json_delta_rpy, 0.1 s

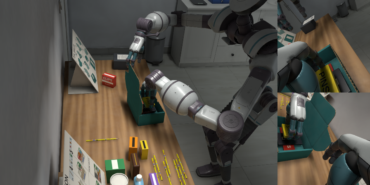R 658 -253 187, 6 7 -100, 67 74 9, 88, tips 21 3 153, 30 112 155, 5 112 155. L 637 17 86, 0 -2 -100, -6 100 -2, 79, tips 21 -6 153, 30 -105 155, 6 -106 154. Base. Camera 1117 1431 1147, -23 -79 -56, -97 24 7

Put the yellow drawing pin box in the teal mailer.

{"left": {"position": {"x": 0.7, "y": 0.6, "z": -8.0}, "grip": 0.54}}
